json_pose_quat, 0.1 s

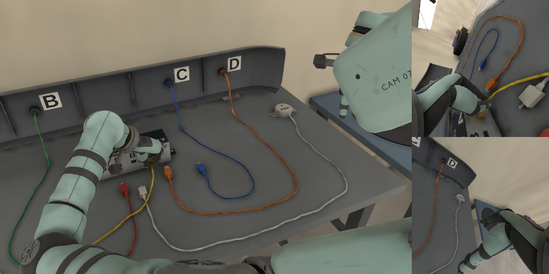R 447 -153 254, 0 0 -100, 84 -54 0, 81, tips 13 -10 103, 18 89 104, 3 90 105. L 593 266 41, 31 5 -95, -19 98 -1, 0, tips 16 -31 104, 14 -45 106, 5 -38 53. Camera -77 255 619, 78 -16 -60, -21 -98 -2
{"right": {"position": [0.447, -0.153, 0.254], "rotation": [0.001, -0.878, -0.479, 0.002], "gripper": 0.081, "thumb": [0.013, -0.010, 0.103], "index": [0.018, 0.089, 0.104], "middle": [0.003, 0.090, 0.105]}, "left": {"position": [0.593, 0.266, 0.041], "rotation": [0.156, -0.093, 0.983, 0.011], "gripper": 0.000, "thumb": [0.016, -0.031, 0.104], "index": [0.014, -0.045, 0.106], "middle": [0.005, -0.038, 0.053]}}

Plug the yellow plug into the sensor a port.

{"right": {"position": [0.450, -0.152, 0.253], "rotation": [0.000, -0.878, -0.479, 0.003]}, "left": {"position": [0.593, 0.268, 0.039], "rotation": [0.158, -0.094, 0.983, 0.011], "thumb": [0.013, -0.036, 0.103], "index": [0.014, -0.038, 0.103]}}
